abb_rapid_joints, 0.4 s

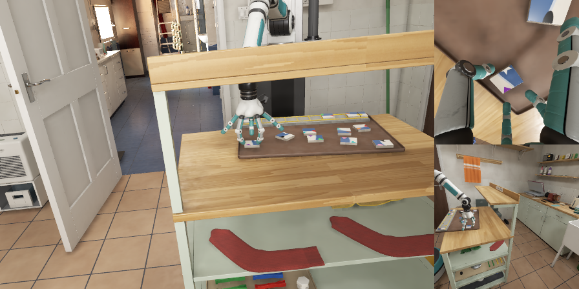R joints 17 60 73 1 47 -13, 679 -190 41, 0 1 -100, 100 -9 0, 78, tips 0 -47 147, 113 -37 129, 27 38 147, -28 38 146, -109 -35 132. Torso joints 733. Base. Camera 1837 -216 496, -92 -8 -38, -5 99 -9
MoveAbsJ [17.2,60.0,73.4,0.6,46.5,-12.7], vmax, fine, tool0;
g_MoveTo 78.4;
Set_thumb [0.0,-47.4,146.8];
Set_index [112.9,-36.7,128.9];
Set_middle [27.3,38.2,146.8];
Set_ring [-27.6,38.4,146.5];
Set_little [-109.4,-35.4,132.4];
Set_torso [733.2];
Set_base [0.0,0.0,0.0];

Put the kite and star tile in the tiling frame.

MoveAbsJ [17.1,60.1,73.3,0.4,46.4,-12.4], vmax, fine, tool0;
g_MoveTo 78.6;
Set_thumb [0.0,-46.7,146.0];
Set_index [113.6,-36.8,128.5];
Set_middle [26.8,37.8,146.5];
Set_ring [-27.1,37.9,146.2];
Set_little [-113.2,-36.5,128.6];
Set_base [-0.1,0.0,0.0];
